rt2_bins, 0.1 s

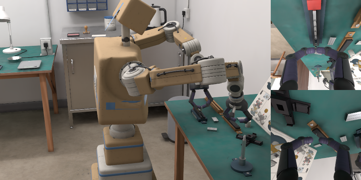R 503 -205 46, 26 31 -91, -76 65 0, 13, tips 0 -15 130, 0 15 131. L 384 -60 56, 0 -41 -91, 100 0 0, 0, tips 0 9 129, 0 -8 130. Base. Camera -156 -1520 729, 14 93 -35, 99 -16 -2

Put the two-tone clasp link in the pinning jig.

0 128 128 127 128 128 128 227 128 128 128 128 128 128 128 128 128 128 128 128 255 128 128 128 128 128 128 128 128 128
